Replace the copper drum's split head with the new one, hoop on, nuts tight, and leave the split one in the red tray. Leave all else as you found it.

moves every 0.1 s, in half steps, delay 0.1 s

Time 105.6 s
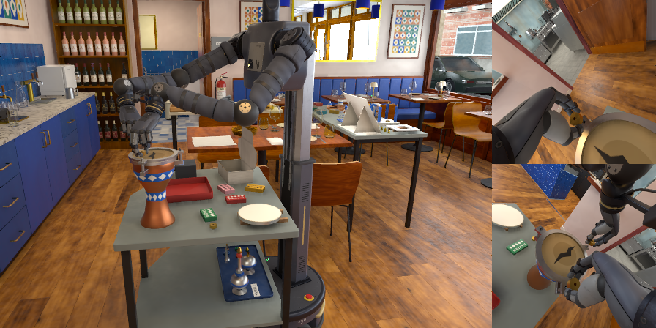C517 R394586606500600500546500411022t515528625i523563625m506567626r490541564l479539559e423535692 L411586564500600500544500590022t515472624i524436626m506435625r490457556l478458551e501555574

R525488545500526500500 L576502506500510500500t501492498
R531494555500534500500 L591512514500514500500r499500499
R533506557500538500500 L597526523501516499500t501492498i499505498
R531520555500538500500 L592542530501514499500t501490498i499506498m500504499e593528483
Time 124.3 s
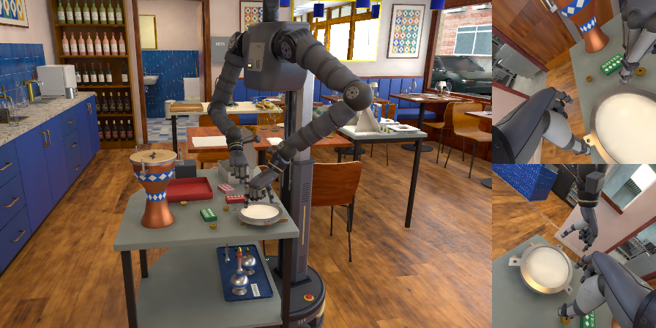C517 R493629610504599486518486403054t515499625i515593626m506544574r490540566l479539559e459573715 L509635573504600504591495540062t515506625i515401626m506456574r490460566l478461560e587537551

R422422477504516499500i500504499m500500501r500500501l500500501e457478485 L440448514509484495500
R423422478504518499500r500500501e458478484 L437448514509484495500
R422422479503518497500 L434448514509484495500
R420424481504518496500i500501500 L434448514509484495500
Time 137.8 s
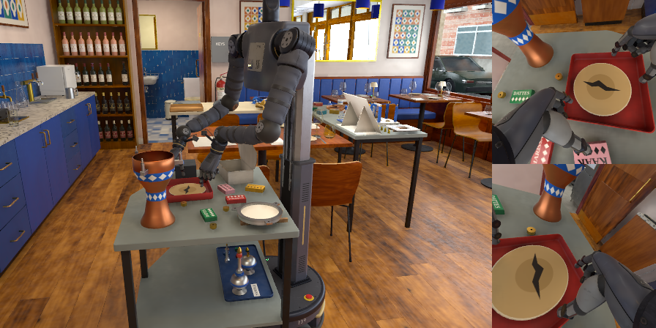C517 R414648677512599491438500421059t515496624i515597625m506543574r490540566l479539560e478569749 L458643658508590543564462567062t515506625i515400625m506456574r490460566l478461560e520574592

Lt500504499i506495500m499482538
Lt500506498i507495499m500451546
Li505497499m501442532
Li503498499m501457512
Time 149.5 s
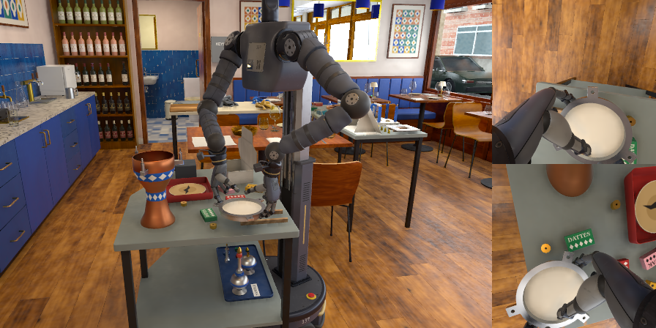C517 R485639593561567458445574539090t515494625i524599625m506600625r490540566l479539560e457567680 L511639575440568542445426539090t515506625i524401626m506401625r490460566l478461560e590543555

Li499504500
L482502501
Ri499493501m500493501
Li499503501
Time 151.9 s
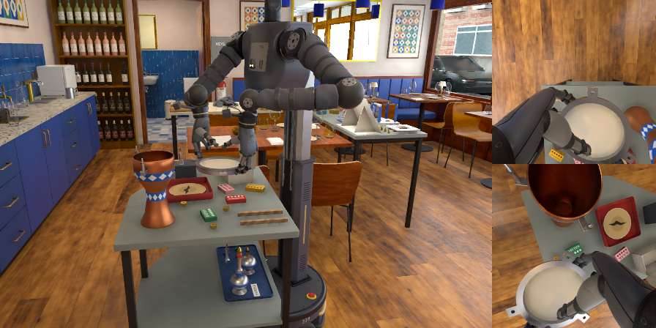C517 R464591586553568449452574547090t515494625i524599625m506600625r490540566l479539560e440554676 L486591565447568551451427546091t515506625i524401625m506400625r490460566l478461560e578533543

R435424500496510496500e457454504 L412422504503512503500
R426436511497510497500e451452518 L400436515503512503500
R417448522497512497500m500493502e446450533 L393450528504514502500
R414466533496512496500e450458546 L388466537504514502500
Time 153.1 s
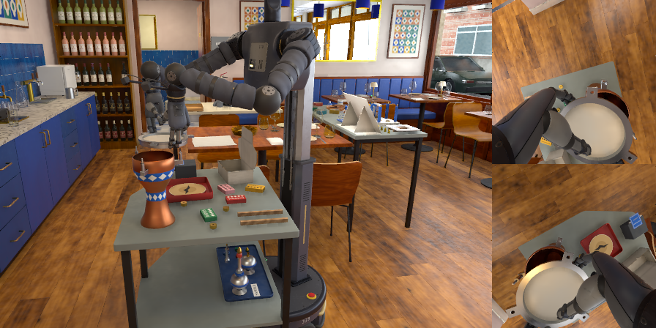C517 R413573605539567437466574558090t515494625i524599625m506599625r490540566l479539560e420537696 L429573579463568563463427557091t515506625i523401625m506400625r490460566l478461560e515540552

R499502496496502498500 L485500513i500503501
hold
Rm500493500
hold
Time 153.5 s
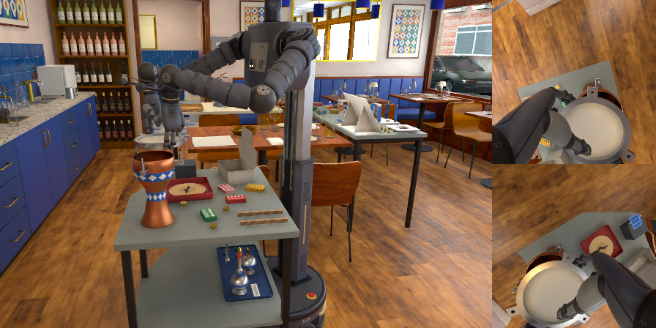C517 R410574606538567436467574559090t515494625i524600626m506600626r490540566l479539560e420537698 L426574580463568564464426558091t515506625i524400626m506400625r490460566l478461560e512540554

Ri499493501 Lm500512501
hold
Li500504500
Rm500493501
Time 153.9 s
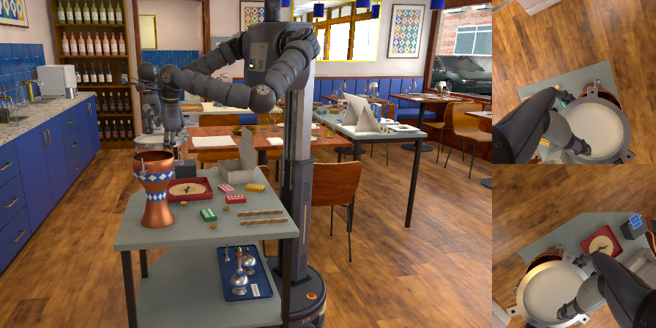C517 R410575606538567436467574559090t515494625i523599626m506599625r490540566l479539560e420537698 L426574580463568564464426558091t515506625i524400626m506400625r490460566l478461560e512540554

R501502489 L490504507
R488508481496498501500 L477512499m500513501
R483516475i500493501 L471520494503502506500
R483522475 L471524494
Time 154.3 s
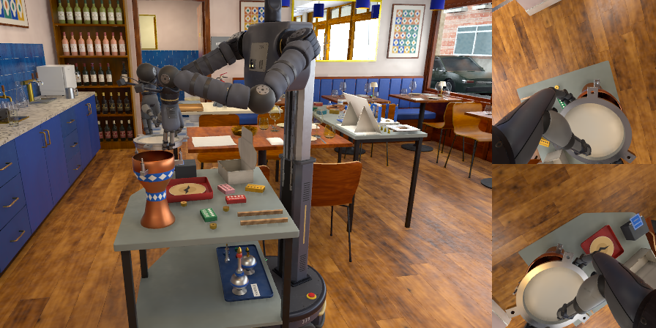C517 R408576604537568436466574558090t515494625i523599626m506599625r490540566l479539560e420537695 L423576578463568564465426558090t515506625i524402625m506401625r490460566l478461560e511539555

R488526478 L476526497504500504500
R498524486497500500500 L486524502504500504500
R505518490 L494520508i500502501
R509508492i499494501
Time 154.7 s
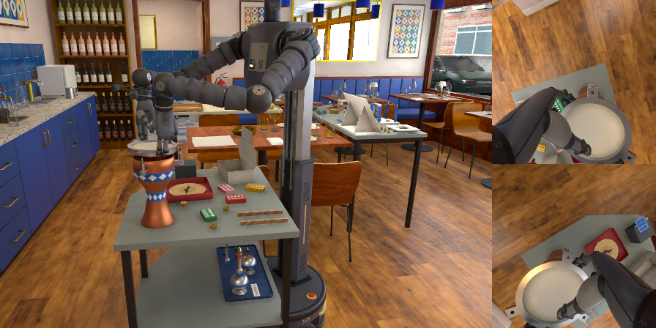C517 R404581602537568437466573559090t515494625i524599625m506599625r490540566l479539560e421537693 L420581576462567564466426558090t515506625i524402625m506401625r490460566l478461560e510540556

R509502492496498498500 Lm500511500
hold
Li499502501
R506500492 L494500511
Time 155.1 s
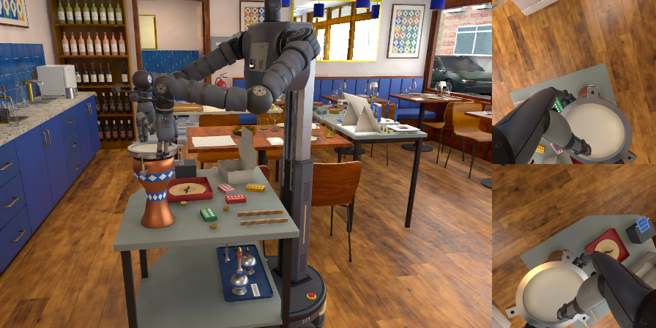C517 R404582602537568437466573559090t515494625i524599625m506599625r490540566l479539560e421538693 L420582576462567564466426558090t515506625i524401626m506401625r490460566l478461560e510541556

R506502492 L494502511i499501500
R506506492i500495501 L494506511504500502500
R506508492496500496500 L495506513m501511500
R506508492 L495508513e497498500
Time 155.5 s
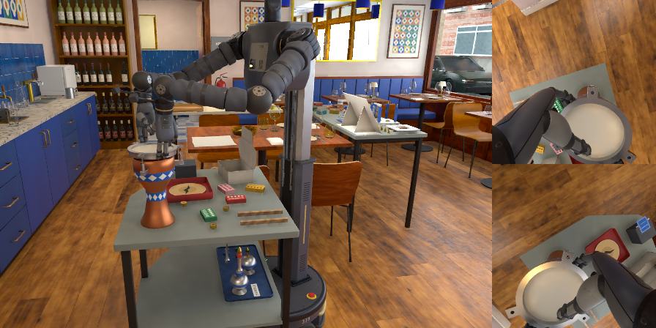C517 R404583602537568437466573559090t515494625i524599625m506599625r490540566l479539560e422538693 L420583576462567564465426558090t515506625i523401626m506401625r490460566l478461560e509541557

R508506490 L495508510e497498500
R508508490496498498500 L495508510m500511501
R509510492m501494501 L497508511i500502501
R509510492 L497510511
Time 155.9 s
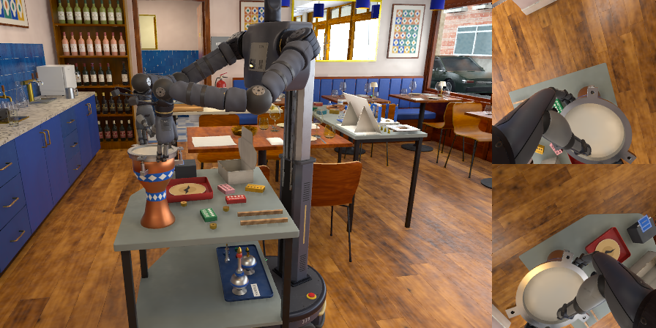C517 R404585602538568437467574559090t515494625i524599625m506599625r490540566l479539560e422539693 L420585576462567564465426557091t515506625i523401625m507400625r490460566l478461560e510541557

R507510493 L495512510
R506512492 L494512511i500503500
R506514492 L495512510
R506510492 L497510511
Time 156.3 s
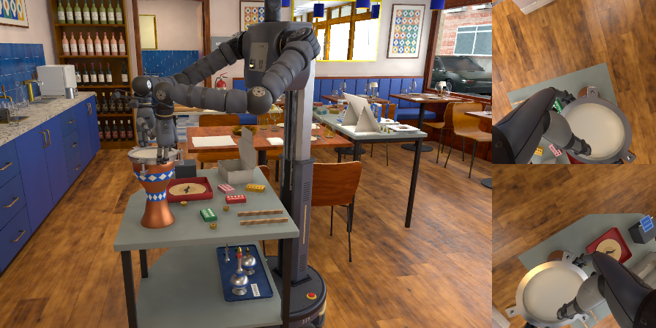C517 R404588602538568437467574559090t515494625i524599625m507600625r490540566l479539560e423540693 L420588576462567564465426558091t515506625i524400625m507400625r490460566l478461560e510542557

Ri499495502 L497506511
R509502492m499494501
Rm499494500 L494502511504502502500
Ri498495501
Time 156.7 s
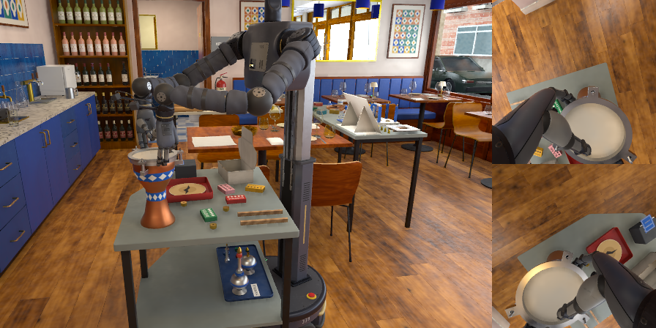C517 R404589602537568437466574559090t515494625i524599626m507599625r490540566l479539560e423540693 L420589576462567564465426558089t515506625i524402625m507402625r490460566l478461560e510542558

Lm499510501
Ri499495500 Li500501501
hold
R508504490 L495504513m500509501
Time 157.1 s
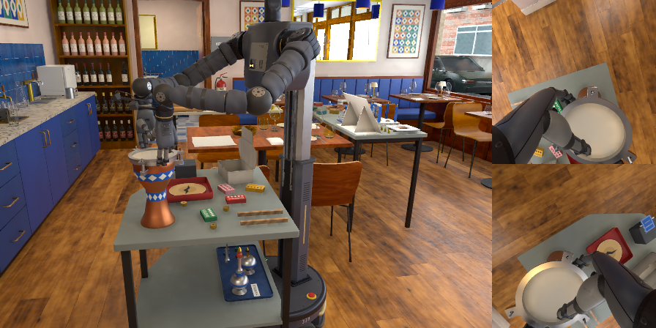C517 R404589602537568437466573559089t515494625i523599626m506598625r490540566l479539560e423540693 L420589576463568564465426558090t515506625i524401626m506402625r490460566l478461560e509542558

Rm501495501 Li500501500
Rm501496501
Ri500496501 Lm500508501
Li500501500
hold
Ri500496501m500496502 Lm500507501
R506504492m500497502 L495504510i499501500
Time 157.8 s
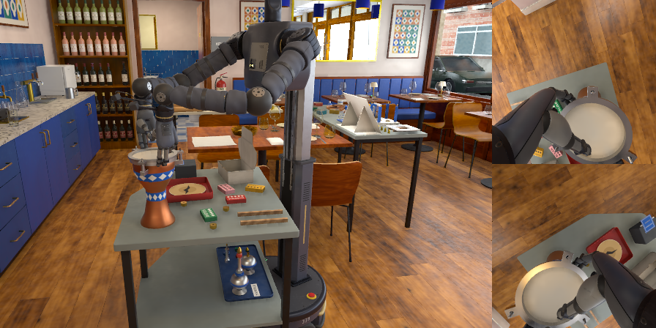C517 R404589602537568437466573559089t515494625i523599626m506599626r490540566l479539560e423540693 L420589576463567564466426558090t515506625i524401625m506402625r490460566l478461560e509542558

Ri499497501
hold
Lm499506501
hold
R506504492 L497504508m500505501
R504504496i500497500m501497500 L498504507
R503504500t500497499i500501500m501501500e498500510 L501502501t500503499i500498500m500501501
R498504504i500502500 L503502497i500497500m500500501
R495500507m500503501 L505500493m500499501
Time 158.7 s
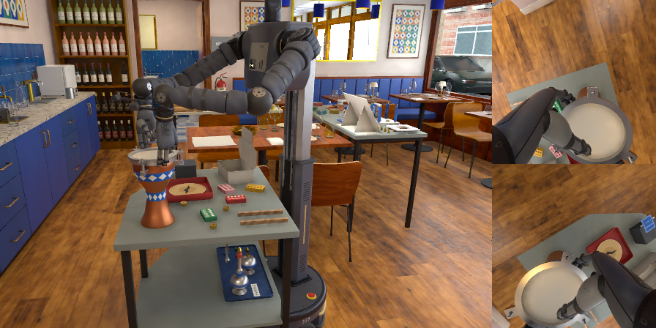C517 R404589603538567436466574558091t515493624i524599626m507599626r490540566l479539560e422540694 L420589576463567564466426557091t515507624i523400625m506403626r490460566l478461560e510542557

R495496510t500499500i500502500m500502500 L506496492t500501500m500498501
R495486510m500502500 L506486492m500497500
R497472506 L504472496m500497499
R500466503501496501500t500511501i500491500m499493500 L501466499499502499500t500489501i500509500m500507499
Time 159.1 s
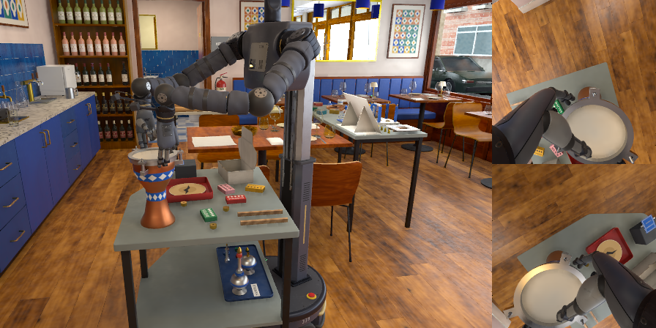C517 R403587604538566436467575557096t515491624i524602625m507602626r490540566l479539560e422539696 L421587574462566565466425557095t515509624i523398625m506400626r490460566l478461560e511541556

R501470501503490503500t500514501i500489500m499490500 L501470501496506498500t500487500i500513500m500510499
R504482504507482505500t500512500i500490499m500490499 L510480508493512495500t500488500i500511500m500511500
R508494512510472508500t500509499i500491499m500489499 L522490512489518494500t500490500i500511500m500512500
R516508521512468510500t500510500i500489500m500488500 L534498520486522494500t500487500i500512500m500512500
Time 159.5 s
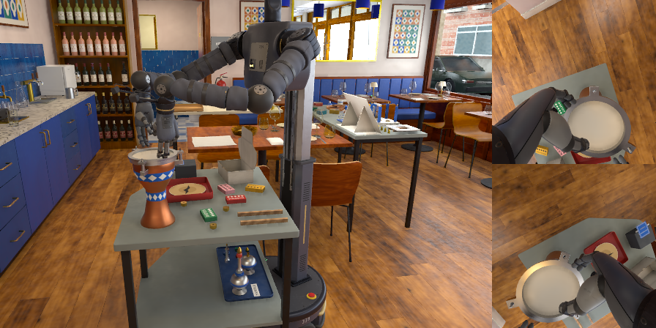C517 R404582605541569440461573557073t515504625i523591626m506593626r490540566l479539560e420537695 L422582575466568565468427560072t515497624i523410625m506409625r490460566l478461560e510539555

R520516528512466510500t500512500i500487500m500488500 L546502526486522494500t500487500i500511500m500512500
R524520532511464512500t500511500i500489500m500488500 L554508532485524495500t500490500i500510500m500507500
R524526535511464512500t501511499i500495500m500495499r500500499l500500499 L558516537485524495500t500498500i500505500m500505500
R521534535509466513500t500499500i500498500m500498500l500499500 L559522538485524495500t500498500i500503500m500504500e526508490
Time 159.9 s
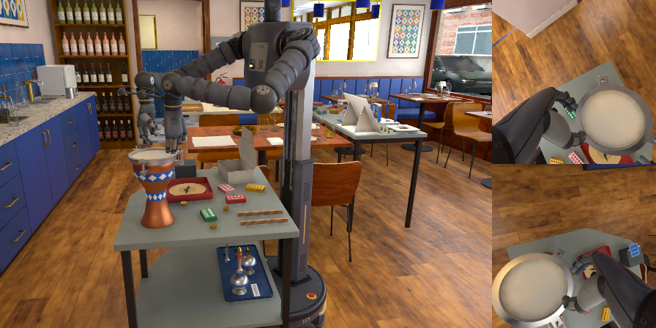C517 R409586612549578461440563549043t515518624i523575625m506576625r490540566l479539560e420536697 L433583581482577561478437574043t515482625i523425626m506423625r490460566l478461560e515541553

R520538533509466513500t501505499i500496499m500496499l500500499 L558528537485524495500t500498499i500502499m500502499e526506490
R520540531508466515500t502521495i499487498m500487497r500500498l500500498 L555534534485524498500t501487498i500507499m500506499r500500498l501500498
R516542529506466516500t500505500i500498500m500498500r499500500l500501500 L552542534485524498500t500497500i500502500m500502500r500501500l501500500
R514546525506466516500t499494501i500503501l500500501e499502517 L551546535485526498500t501491499i500504500m500505499r500500498l501500498
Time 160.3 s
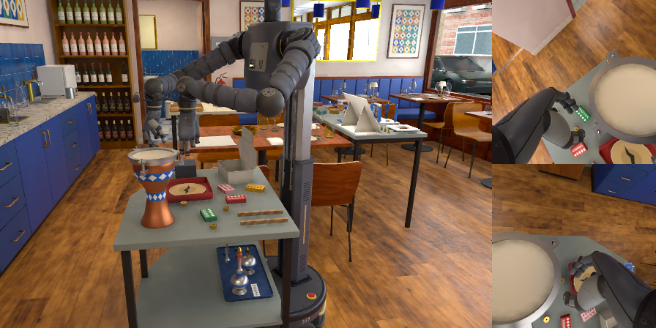C517 R413595620548585478423553535021t516531622i523567624m506568623r490540565l479539558e420538702 L446590588493584553490446584031t515475624i523430625m506429625r490460565l479461559e521543551

R513548523506466516500m500506502 L547550533485526498500t499505501i500496501m500497501r500500501l500500501
R510550520504466516500r500500501 L541554530483524499500
R512552516502464514500 L538558530482524501500
R513554515502464517500 L535562530483524502500t500503500m500499500
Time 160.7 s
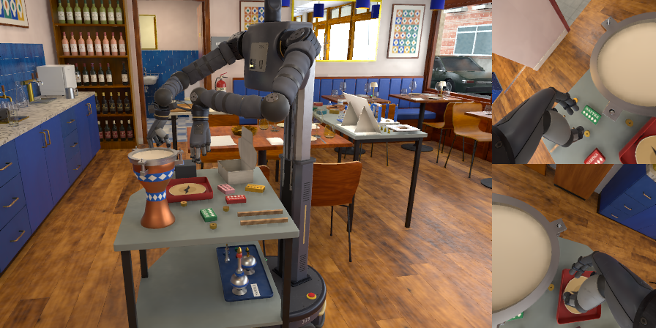C517 R415606625542591493411542515037t515521624i523573625m506573625r490540566l478539559e421540705 L456601594503591542506458590036t515478624i523427626m506427626r490460566l479461559e524548553

R514552512501466518500 L534562528484524504500
R517554509499466517500 L533564527484524504500e506516513
R518556508498466515500 L530566527484526504500e502516514
R521558505496466517500 L527568527484526504500e503522519
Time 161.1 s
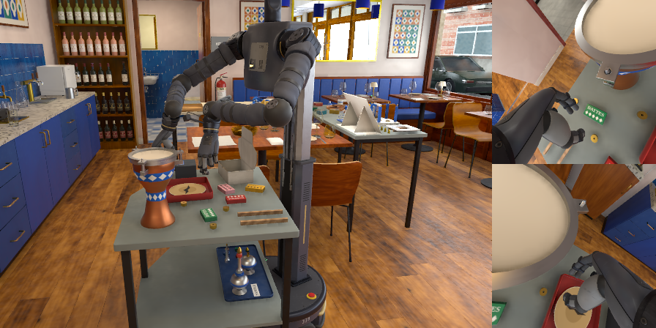C517 R418617628530595504405530490038t515520624i523573625m506573625r490540566l478539560e423543707 L464615600508595530524469592038t515480624i523427626m506427625r490460566l479461560e526552556

R522560504495466515500 L527568530483524505500e505526523
R527560503495466515500 L528568531484524506500e506526524
R530562503495466515500 L530568530485524508500e506524524
R533564500492466515500 L531568531485524508500
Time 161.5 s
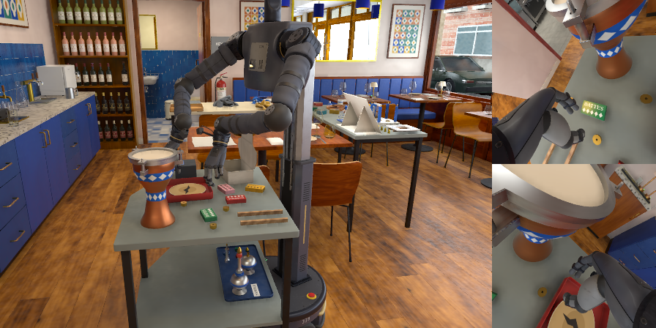C517 R422631629518598507408519465038t515520624i523573625m506573625r490540566l478539560e426548708 L470630606509598517542481589038t515480624i523427626m506427625r490460566l479461560e527557561

R534566499491466514500 L530568530485524508500
R534566499491466514500e523526498 L530566530487524509500
R530564497491468514500e523526495 L528562528487522509500
R523554495491474511500e521524497 L524552524491518508500
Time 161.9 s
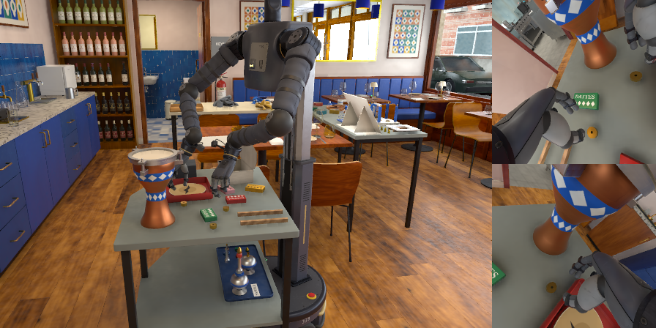C517 R429645628505600504419507442038t515520624i523573625m506573625r490540566l478539560e431554708 L476645612504600505558493581038t515480624i523427626m506427625r490460566l479461560e529563568

R517540495493482507500 L515538516494514505500
R507522496496488504500 L508524509496508504500
R503514497497494503500 L504514504497504503500
R500506497499498501500 L504506502
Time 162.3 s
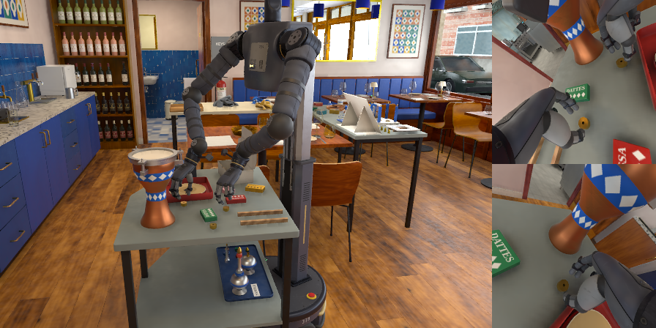C517 R432652627500600500427501432038t515520624i523573625m506573625r490540566l478539560e434557708 L479652615500600500566500575038t515480624i523427626m506427625r490460566l479461560e530566572

hold
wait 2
L500500500
hold
Re512512513
